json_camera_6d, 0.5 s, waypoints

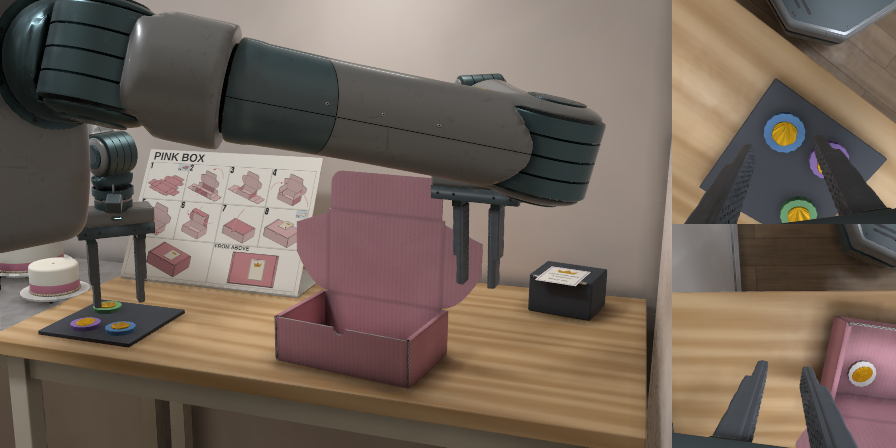R 208 77 1219, 4 96 29, -88 -11 47, 36. L -384 129 1470, -2 96 29, -91 10 -40, 64. Base. Camera 529, 0 -97 -23
{"right": {"position": [0.208, 0.077, 1.219], "rotation": [-0.482, 0.271, -0.833, -0.875, -0.108, 0.471], "gripper": 0.036}, "left": {"position": [-0.384, 0.129, 1.470], "rotation": [0.409, 0.271, -0.872, -0.912, 0.099, -0.397], "gripper": 0.064}, "base": [0.000, 0.000, 0.000]}

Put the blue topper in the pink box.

{"right": {"position": [0.210, 0.077, 1.219], "rotation": [-0.482, 0.270, -0.833, -0.875, -0.109, 0.471], "gripper": 0.036}, "left": {"position": [-0.386, 0.131, 1.470], "rotation": [0.413, 0.271, -0.870, -0.911, 0.097, -0.402], "gripper": 0.064}, "base": [0.000, 0.000, 0.000]}
